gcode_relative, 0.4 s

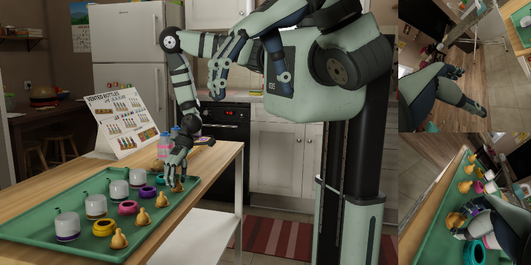R 359 -226 32, 0 0 -100, 79 61 0, 36, tips 13 14 104, 20 63 105, 5 63 105, -8 34 55. L 387 408 395, 0 0 -100, -100 0 0, 81, tips 13 10 103, 18 -89 104, 3 -90 105, -11 -90 102. Base. Camera 571 820 442, -26 -94 -23, -96 27 -1

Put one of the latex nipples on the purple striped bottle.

T1 G91 G1 X-0.1 Y-0.4 Z-9.2 A0.0 B0.0 C0.0 S28.5
T1 M100 (thumb) 0.1 4.1 -0.5
T1 M100 (index) -0.5 -3.4 -0.5
T1 M100 (middle) 0.0 -2.7 0.0
T2 G91 G1 X0.0 Y-0.4 Z0.1
